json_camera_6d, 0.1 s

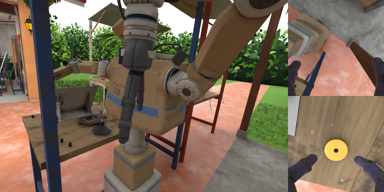R -633 183 941, -9 97 24, 87 19 -45, 68, tips 0 -43 146, 0 42 147. L -21 42 285, -9 97 24, -14 23 -96, 126, tips 0 75 146, 0 -74 147. Base. Camera 515, 9 -97 -24
{"right": {"position": [-0.633, 0.183, 0.941], "rotation": [0.484, -0.173, 0.858, 0.871, 0.194, -0.452], "gripper": 0.068, "thumb": [0.000, -0.043, 0.146], "index": [0.000, 0.042, 0.147]}, "left": {"position": [-0.021, 0.042, 0.285], "rotation": [0.987, 0.117, -0.111, -0.135, 0.226, -0.965], "gripper": 0.126, "thumb": [0.000, 0.075, 0.146], "index": [0.000, -0.074, 0.147]}, "base": [0.000, 0.000, 0.000]}

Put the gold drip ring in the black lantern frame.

{"right": {"position": [-0.634, 0.187, 0.942], "rotation": [0.484, -0.173, 0.858, 0.870, 0.194, -0.452], "gripper": 0.068, "thumb": [0.000, -0.043, 0.146], "index": [0.000, 0.042, 0.147]}, "left": {"position": [-0.021, 0.042, 0.285], "rotation": [0.987, 0.117, -0.111, -0.135, 0.225, -0.965], "gripper": 0.126, "thumb": [0.000, 0.075, 0.146], "index": [0.000, -0.074, 0.147]}, "base": [0.000, 0.000, 0.000]}
